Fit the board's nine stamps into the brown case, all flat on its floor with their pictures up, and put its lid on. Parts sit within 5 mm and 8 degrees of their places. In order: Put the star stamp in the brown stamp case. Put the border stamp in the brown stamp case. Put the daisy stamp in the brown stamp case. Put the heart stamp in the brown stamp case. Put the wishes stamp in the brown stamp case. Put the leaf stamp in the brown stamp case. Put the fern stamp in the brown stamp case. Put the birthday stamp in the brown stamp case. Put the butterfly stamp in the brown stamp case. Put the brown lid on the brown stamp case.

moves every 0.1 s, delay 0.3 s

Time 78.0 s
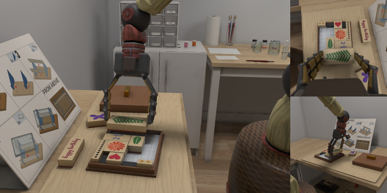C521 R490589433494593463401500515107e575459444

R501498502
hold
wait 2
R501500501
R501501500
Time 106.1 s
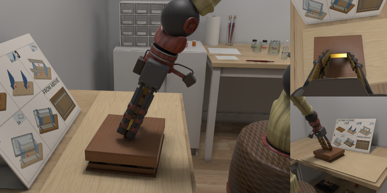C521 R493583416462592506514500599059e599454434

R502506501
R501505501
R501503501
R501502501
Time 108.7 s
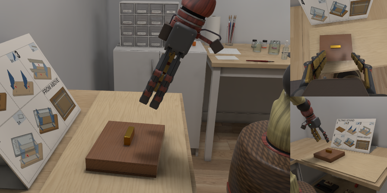C521 R508562419460592506514500599091e625453442

R502498501500500499500
R501499501
hold
hold
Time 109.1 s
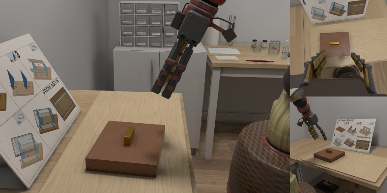C521 R513558420461592506514499599091e632454445

hold
hold
hold
hold
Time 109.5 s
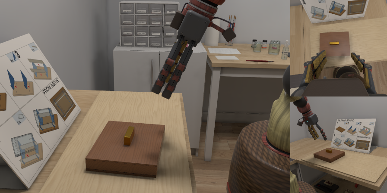C521 R513558420461592506514499599091e632454444

hold
hold
hold
hold
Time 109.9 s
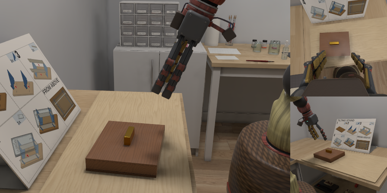C521 R513558420461592506514499599091e632454444

hold
hold
hold
hold
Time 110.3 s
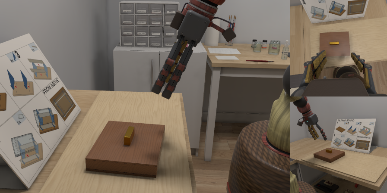C521 R513558420461592506514499599091e632454444

done
